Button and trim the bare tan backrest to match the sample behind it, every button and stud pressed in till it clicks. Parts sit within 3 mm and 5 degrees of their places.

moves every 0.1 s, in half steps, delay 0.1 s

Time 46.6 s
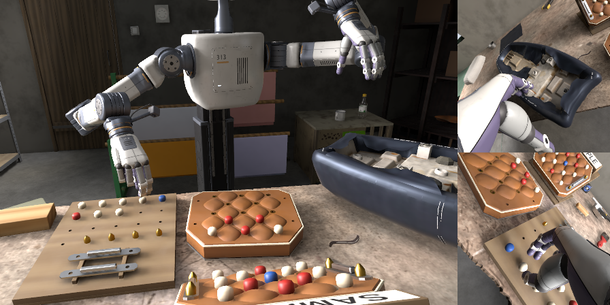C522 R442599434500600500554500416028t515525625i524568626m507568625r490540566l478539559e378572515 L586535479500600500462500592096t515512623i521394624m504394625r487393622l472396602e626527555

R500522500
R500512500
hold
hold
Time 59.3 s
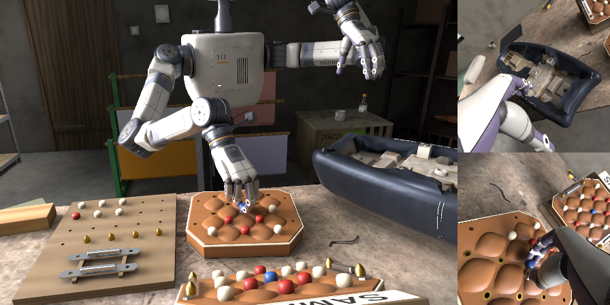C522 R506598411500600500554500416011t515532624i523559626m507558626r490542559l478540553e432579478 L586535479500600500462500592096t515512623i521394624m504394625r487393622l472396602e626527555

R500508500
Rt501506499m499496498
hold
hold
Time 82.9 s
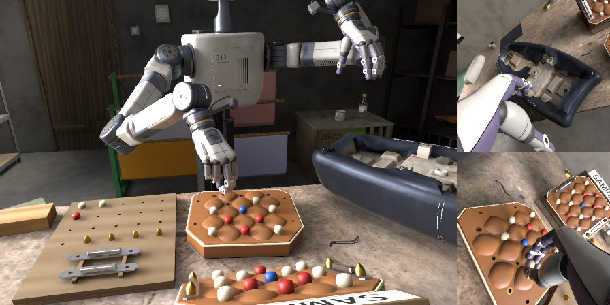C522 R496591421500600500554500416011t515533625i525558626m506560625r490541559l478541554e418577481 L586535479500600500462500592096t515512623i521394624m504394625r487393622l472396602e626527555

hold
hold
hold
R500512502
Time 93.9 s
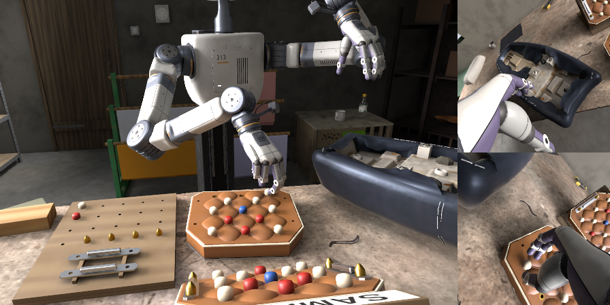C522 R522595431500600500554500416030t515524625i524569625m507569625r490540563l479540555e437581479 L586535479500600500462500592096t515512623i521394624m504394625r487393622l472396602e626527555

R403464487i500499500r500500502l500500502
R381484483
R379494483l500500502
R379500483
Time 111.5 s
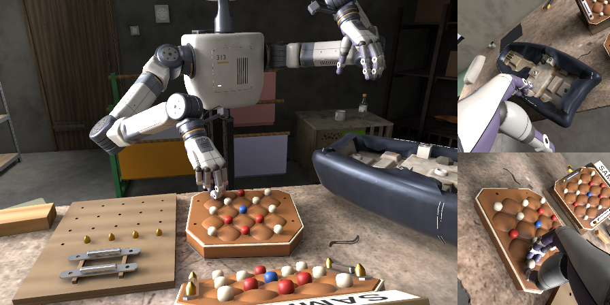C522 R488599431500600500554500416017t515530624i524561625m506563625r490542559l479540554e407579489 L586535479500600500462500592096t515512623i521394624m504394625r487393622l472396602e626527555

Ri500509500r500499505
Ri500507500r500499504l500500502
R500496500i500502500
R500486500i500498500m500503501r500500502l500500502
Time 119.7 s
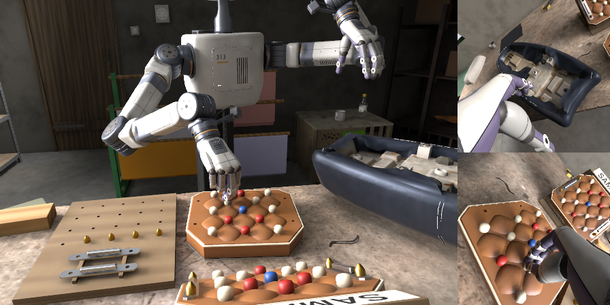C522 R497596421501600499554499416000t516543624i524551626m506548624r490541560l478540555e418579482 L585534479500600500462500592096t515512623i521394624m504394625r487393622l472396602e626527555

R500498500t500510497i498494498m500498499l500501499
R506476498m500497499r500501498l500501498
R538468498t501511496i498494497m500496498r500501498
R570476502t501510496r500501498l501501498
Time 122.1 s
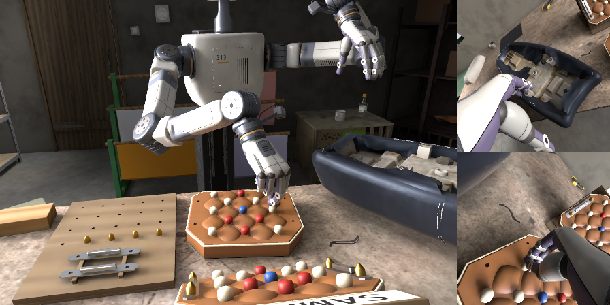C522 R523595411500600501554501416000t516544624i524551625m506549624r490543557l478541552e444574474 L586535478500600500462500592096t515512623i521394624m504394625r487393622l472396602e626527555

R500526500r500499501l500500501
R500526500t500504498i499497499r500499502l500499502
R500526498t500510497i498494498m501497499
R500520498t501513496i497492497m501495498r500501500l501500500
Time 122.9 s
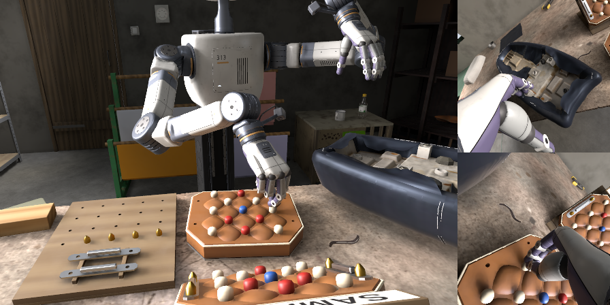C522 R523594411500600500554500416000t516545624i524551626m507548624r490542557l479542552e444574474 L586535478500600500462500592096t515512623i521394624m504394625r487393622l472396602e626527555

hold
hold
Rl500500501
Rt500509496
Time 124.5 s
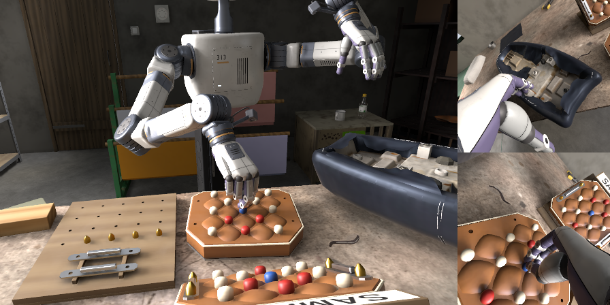C522 R506596411500600500554500416000t516543623i524552626m505549624r490542560l478541555e430576477 L586535479500600500462500592096t515512623i521394624m504394625r487393622l472396602e626527555

R500528500t500504499i499497499m501499500
Rt501509497i498494498m500497499r500500499
R500520498t501512496i498493497m500495498r500500498l500500498
R500498496i497493497m500495498r500501497
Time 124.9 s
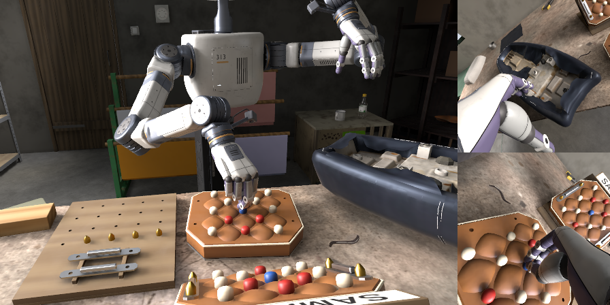C522 R506596411501600499554499416000t516544623i524551625m505548624r490542560l478541555e430577477 L585534479500600500462500592096t515512623i521394624m504394625r487393622l472396602e626527555

R494476496l501501498
R466468494r500501498l501501498
R432474498t501511496i498492497r500501498l500501498
R418492502
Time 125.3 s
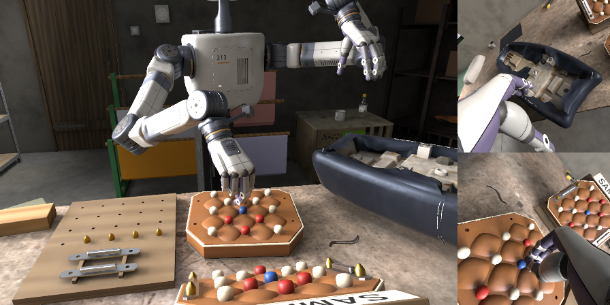C522 R502593410500600500554500416000t516545623i523552625m506548624r490543557l479541552e429575476 L586535478500600500462500592096t515512623i521394624m504394625r487393622l472396602e626527555

R428504500
R454514497
R478522499
R494524500t500507498i498494498m500497499r499501499l500501499
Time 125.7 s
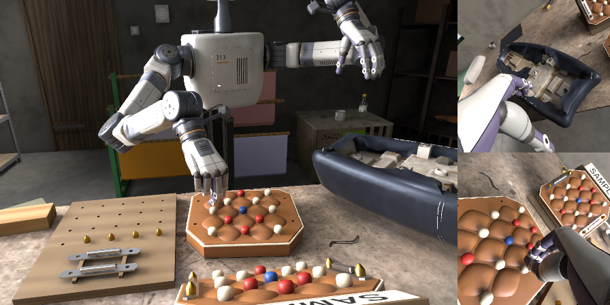C522 R490594410500600500554500416000t516546623i524552626m506548624r490543556l478542551e418575480 L585535478500600500462500592096t515512623i521394624m504394625r487393622l472396602e626527555

R498526500t499500499i500497499m500501500r500500499
R498524500t499500499i500498499m500501500r500499502l501499502e494502506
R498528500t499500499r500498503l501498503
R500526498t500505498i498495498m500498499r500499504l501498504
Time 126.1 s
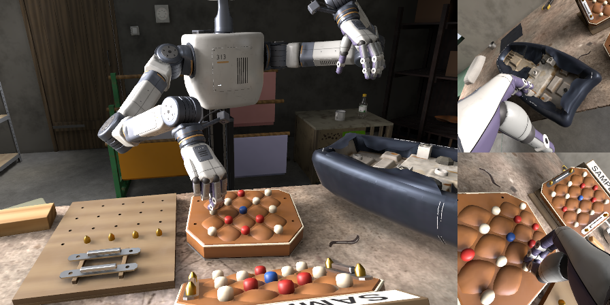C522 R489596410501600499554499416000t516545622i525552626m506549624r490543556l478542551e416576481 L586534479500600500462500592096t515512623i521394624m504394625r487393622l472396602e626527555

R500522500t500510496i498492497m500495498r500500501l500500501
R500498500r500501499l500501499
R502476494t501511497i497492497m500495498r500501498
R519468477r500501498l500501498
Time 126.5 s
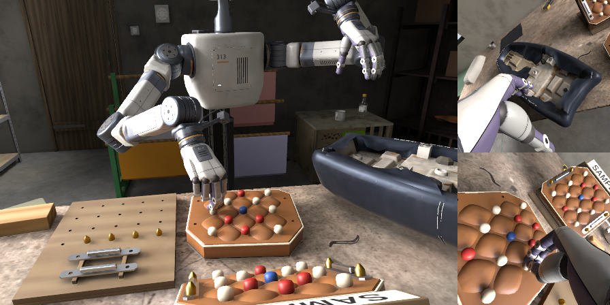C522 R489596411500600500554500416000t516546622i525551625m506548624r490543558l478541553e416575481 L586535479500600500462500592096t515512623i521394624m504394625r487393622l472396602e626527555

R536476462
R544494458i498492497
R538504460r500500499
R524514471
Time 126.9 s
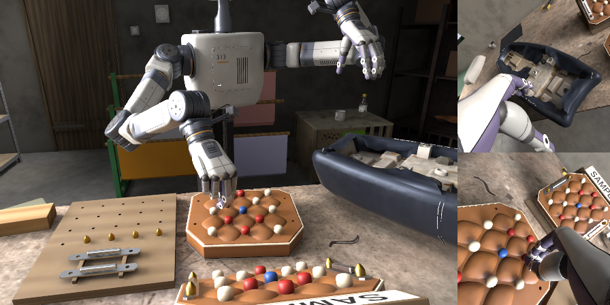C522 R496592404500600501554500416000t516546623i524552626m506548624r490543556l478542551e424572476 L586535479500600500462500592096t515512623i521394624m504394625r487393622l472396602e626527555

R511520485t500509496
R502524496t500506498i498494498m500497499r499501499l500500499
R502526500t499499500i499497499m500501500r499500500
R500526500m499501500r500499502l501499502
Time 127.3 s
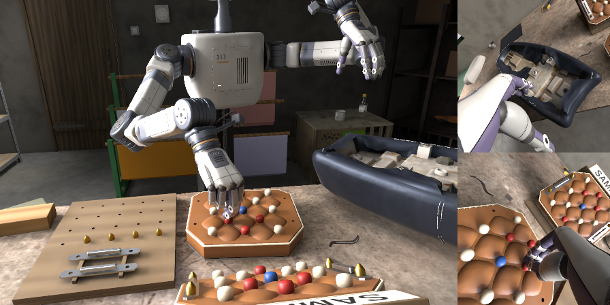C522 R498596401500600500554500416000t516546623i524552626m506549625r490544556l478542550e428573475 L586535479500600500462500592096t515512623i521394624m504394625r487393622l472396602e626527555

R500528500t499501499m499500500r500498504l501498504
Rt500507497i498493497m499496498r500499503l501499503
R500522498t501511496i497491496m500494497r500500499l501500500
R500500498i497492497r500501498
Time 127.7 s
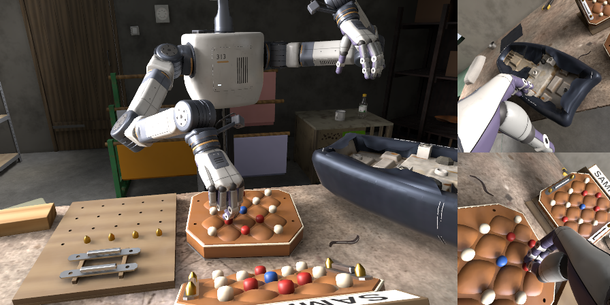C522 R498596401501600499554499416000t515546623i524551626m505549624r490542559l478540554e428573476 L586534479500600500462500592096t515512623i521394624m504394625r487393622l472396602e626527555

R500478498r500501498l500501498
R500472496i498492497r500501498
R500480500
hold
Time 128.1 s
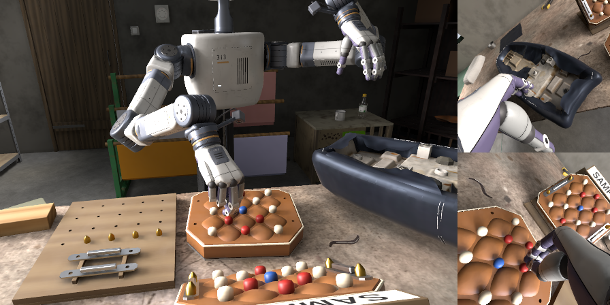C522 R498593400500600500554500416000t516547623i524552626m506548624r490543556l478541551e428572475 L586535478500600500462500592096t515512623i521394624m504394625r487393622l472396602e626527555

hold
hold
Rt500506498i498494498m500497499r500501499l500501499
R506500500t499499500i499498499m500501501r500500499
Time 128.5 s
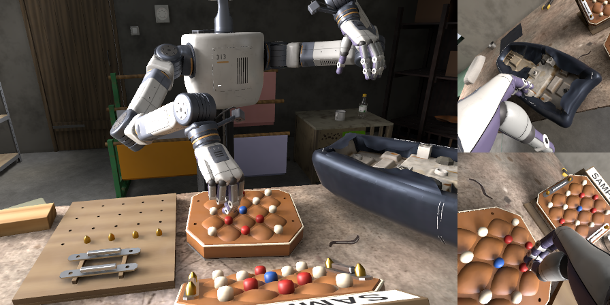C522 R498593400500600500554500416000t516547623i525552626m506548624r490543556l478542551e428572475 L586535478500600500462500592096t515512623i521394624m504394625r487393622l472396602e626527555

R536496502t499499500r500499501l501499501
R568494502r500498503l501498503
R582498502r500499504
R570506502t500500499r500499503l501499502
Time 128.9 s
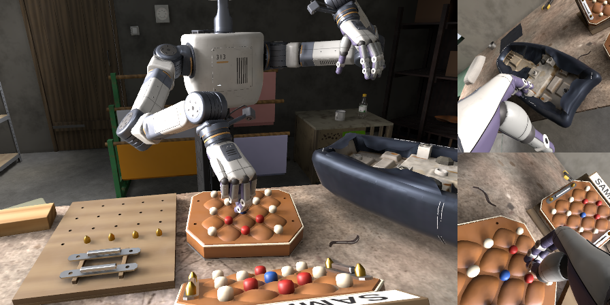C522 R506592401500600500554500416000t516545623i525552626m506549625r490542558l478541552e434571473 L585535479500600500462500592096t515512623i521394624m504394625r487393622l472396602e626527555

R546514503l500500502
R522518501
R506524500l500500501
R502526498
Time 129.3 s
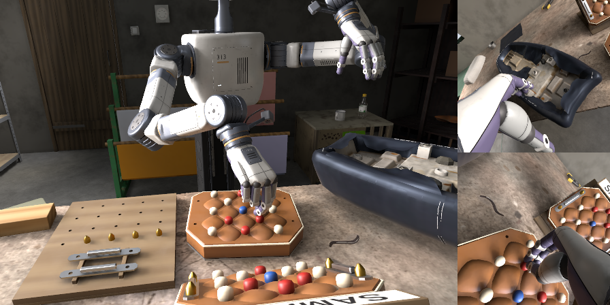C522 R515595401500600500554500416000t516544622i524552626m506549625r490541560l478540555e442571473 L586535479500600500462500592096t515512623i521394624m504394625r487393622l472396602e626527555

R500526500
R500528500t500503499i499497499r500500501
Rt500508497i498494498m500498499r500500499
R500520500t501511496i498493497m500496498r500501498l500501498
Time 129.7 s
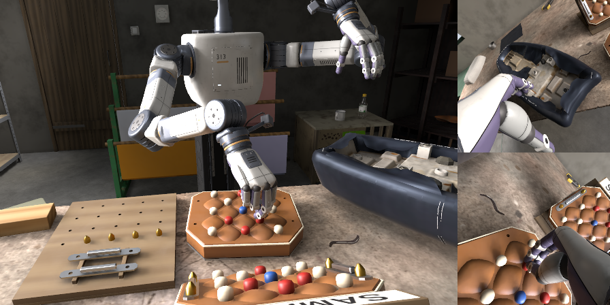C522 R515596401501600499554499416000t516544622i524552625m505548624r490541561l478540555e442572473 L585534479500600500462500592096t515512623i521394624m504394625r487393622l472396602e626527555

R500498500l501501498
R504476494r500501497l501501498
R519468477t501510497i497493497m500496498l500501498
R534476462
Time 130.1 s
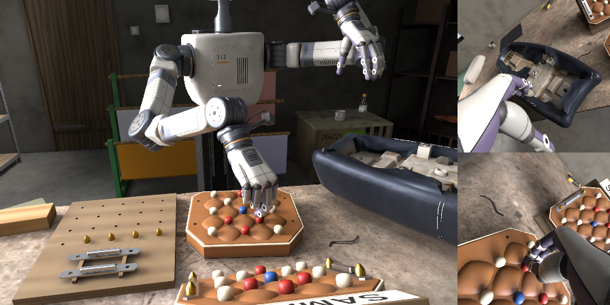C522 R515594400500600500554500416000t516546622i525551625m506548624r490542558l479541553e442571473 L586535478500600500462500592096t515512623i521394624m504394625r487393622l472396602e626527555

R542492458r499501499
R538504460i498492497
R524514471
R511520485r500500499
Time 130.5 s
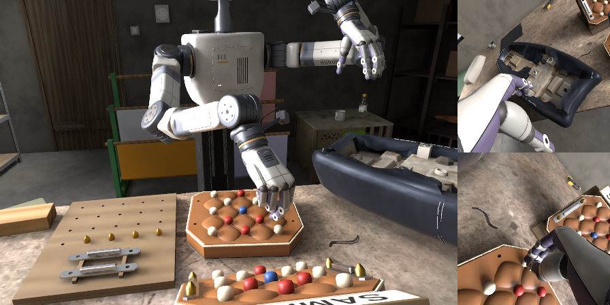C522 R523593392500600501554501416000t516547623i524552626m506548624r489543556l478542551e453565470 L586535479500600500462500592096t515512623i521394624m504394625r487393622l472396602e626527555

R502524494t500506498i498493498m500497499r500501498l500500499
R502524500t499499500i499497499m500501500r500500499
R500524500t499499500m500501500r500499502l501499501
R500528500t499501499i499496498m500499499r500498504l501499503
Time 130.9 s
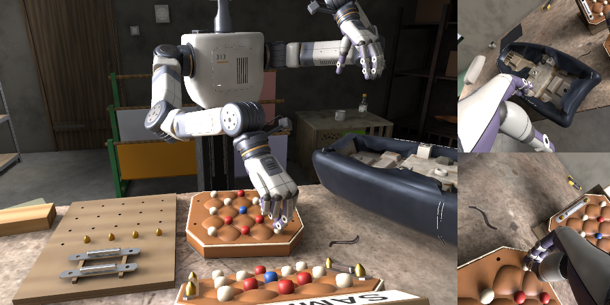C522 R523596391500600500554500416000t516546623i525552626m506549624r490543555l478542551e455565470 L585534479500600500462500592096t515512623i521394624m504394625r487393622l472396602e626527555

Rt500507498i498493498m499497499r500499503
R500522500t501510497i497492497m500495498r500501500l501500500
R500500500r500501498l500501499
R494478498l500501498
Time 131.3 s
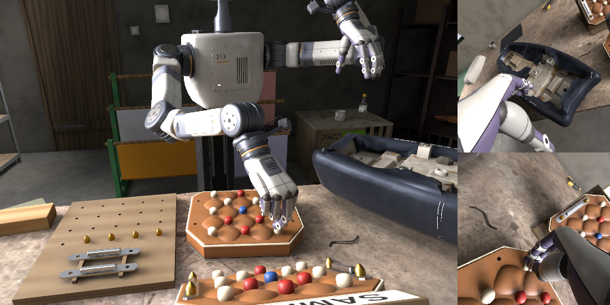C522 R523596391500600499554499416000t516547623i524552626m506548624r490542558l479541553e455565470 L585534479500600500462500592096t515512623i521394624m504394625r487393622l472396602e626527555

R466470496e464490492
R432474498
R414492501
R426504500
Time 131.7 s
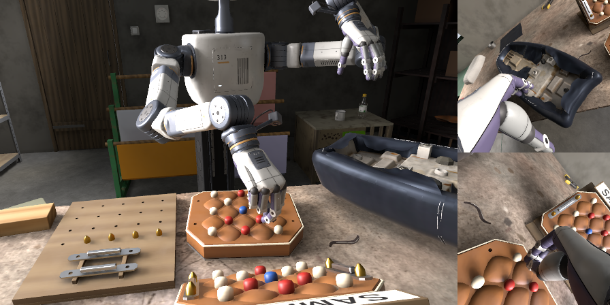C522 R515592391500600500554500416000t516547623i524552626m506548624r490543557l478542551e449564469 L586535479500600500462500592096t515512623i521394624m504394625r487393622l472396602e626527555

R454514497
R478522497
R494524500t500505498i498493498m499497499r500501498l500500499
R498526502t499498500i500497499m499501500r500501499
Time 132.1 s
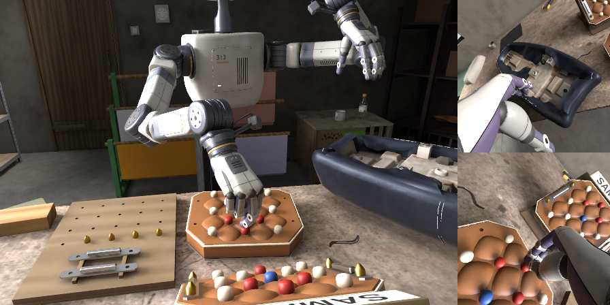C522 R507595391500600500554500416000t516547623i524552626m506548624r490543557l478542551e441567470 L586535478500600500462500592096t515512623i521394624m504394625r487393622l472396602e626527555

R498524502r500499502l501499502
R498528500t499500499i499496498m500500499r500498504l501499504
Rt500506498i498493498m500497499r500499503l501499503
R500522498t500509497i497492497m500495498r500501500l501500500
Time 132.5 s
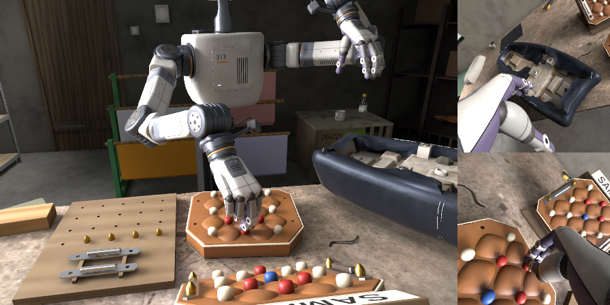C522 R507596391501600499554499416000t516547622i525552626m505549624r490542559l478541553e440568471 L586534479500600500462500592096t515512623i521394624m504394625r487393622l472396602e626527555

R500498500i497491497r500501498l500501498
R500478498m500495498
R500472498r500501498l500501498
R500480500
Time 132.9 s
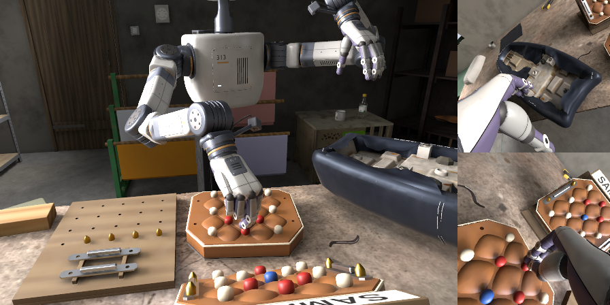C522 R507594390500600500554500416000t516547623i525552626m505548624r490542557l478542552e440568471 L586535478500600500462500592096t515512623i521394624m504394625r487393622l472396602e626527555

Rt501508497i497493497m500496498
Rm500497498
hold
Ri498492497m500496498
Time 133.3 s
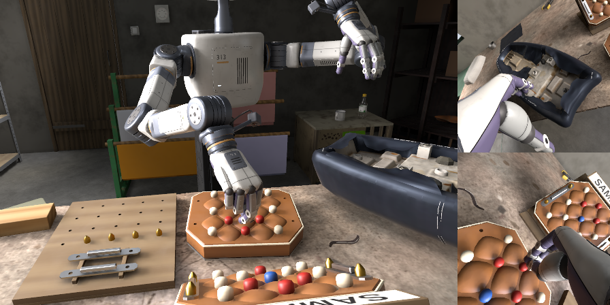C522 R506593391500600500554500416000t516547623i524552626m506548624r490543556l478542551e441567470 L586535479500600500462500592096t515512623i521394624m504394625r487393622l472396602e626527555

Rt501509496
R486498501t499500500i500496499m500501500r499501498l500500499
R454496499t499498500i500497499r500499501l500499501
R424496498t499498500m500501500r500498503l501499502
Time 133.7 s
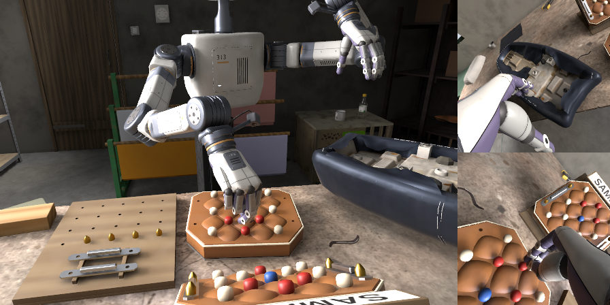C522 R505592391500600500554500416000t516547623i525553626m506549625r490544555l478542550e440567470 L586535479500600500462500592096t515512623i521394624m504394625r487393622l472396602e626527555

R418502498r500498504l501499503
R436508499t499499500i499498499m499501501l501499503
R462516500
R484520499r500500501
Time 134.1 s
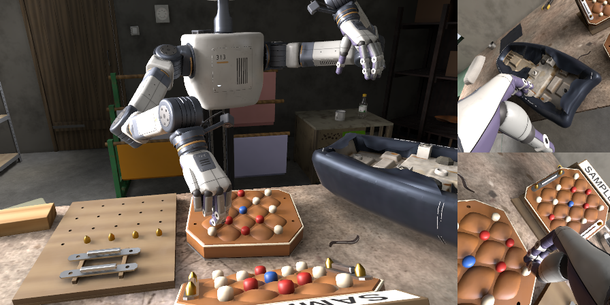C522 R491593390500600500554500416000t516545622i525552626m505549625r490541559l479540554e430568472 L585535479500600500462500592096t515512623i521394624m504394625r487393622l472396602e626527555

R494526500
R498526500
R498524500
R498528500t500503499i499496499m500499500
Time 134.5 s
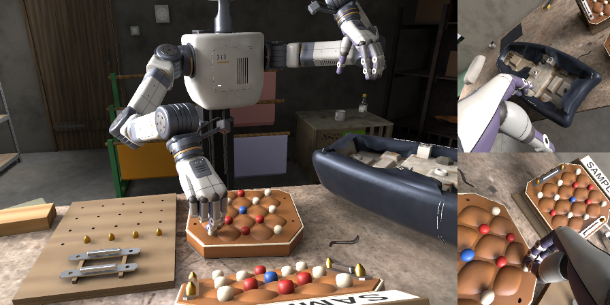C522 R490596390501600499554499416000t516545622i525552626m505549624r490541560l479540555e428570474 L586534479500600500462500592096t515512623i521394624m504394625r487393622l472396602e626527555

Rt500508497i498493498m500496498r500500499l500500499
R498516500t501510496i497492497r500501498l500501498
R498492500m501496498r500501497
R500474498l500501498
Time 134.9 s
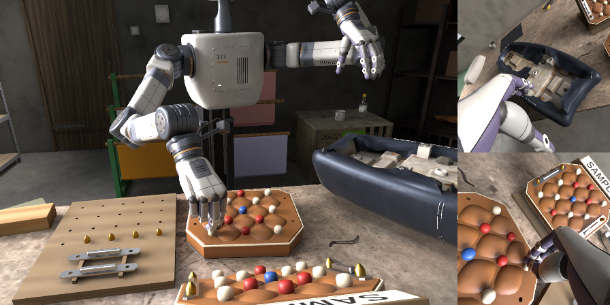C522 R490596391500600499554499416000t516547622i525551626m504548624r490542559l478541553e428570474 L586535479500600500462500592096t515512623i521394624m504394625r487393622l472396602e626527555

R500472498t501509497m501496498r500501498l500501498
hold
R500496502r500501499
hold
